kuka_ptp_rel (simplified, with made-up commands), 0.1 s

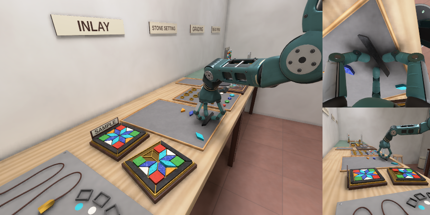R joints 10 -3 87 -24 -50 -141, 405 -90 9, 0 0 -100, -78 63 0, 33, tips 0 -25 136, 22 12 136, -22 12 136. Torso joints 811. Base. Camera 12 416 352, 76 -50 -41, -57 -82 -5

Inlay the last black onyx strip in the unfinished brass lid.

PTP_REL {A1 0.01, A2 0.01, A3 -0.25, A4 -0.07, A5 0.22, A6 0.11}
GRIP(33.3)
